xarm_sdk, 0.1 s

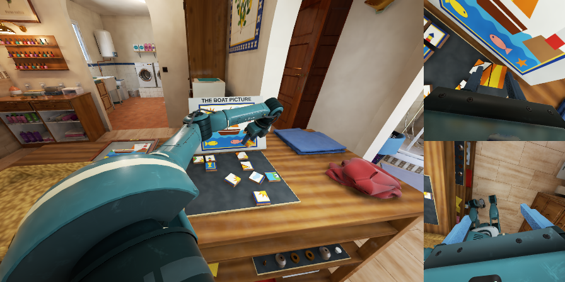R 357 -215 398, 0 0 -100, 0 -100 0, 110. L 562 486 96, -1 44 -90, 100 2 0, 49. Base. Head 57 30. Camera 79 76 443, 47 73 -50, 84 -55 0
right.set_servo_cartesian([357.4, -214.7, 398.1, -180.0, 0.0, 0.0])
right.set_gripper_position(850)
left.set_servo_cartesian([561.5, 486.1, 96.3, 179.8, -26.0, 91.3])
left.set_gripper_position(379)
base.move(0.0, 0.0, 0.0)
head.move(57.0, 30.0)

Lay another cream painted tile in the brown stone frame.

right.set_servo_cartesian([357.1, -214.4, 398.2, -180.0, 0.0, 0.0])
left.set_servo_cartesian([515.6, 524.2, 119.3, 179.8, -26.0, 88.8])
left.set_gripper_position(334)
base.move(-0.1, 0.0, 0.0)
